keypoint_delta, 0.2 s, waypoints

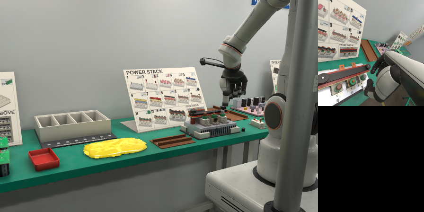R 305 274 1226, 2 100 4, 34 -4 94, 10, tips 25 44 154, 25 89 157, 9 62 105, -14 57 93, -30 55 84. Base. Camera 398, 0 22 97, 100 -2 0

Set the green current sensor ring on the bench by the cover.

R463501492497501500506501496t500500500i500500500m500500500r500500499l500500500 B500500500
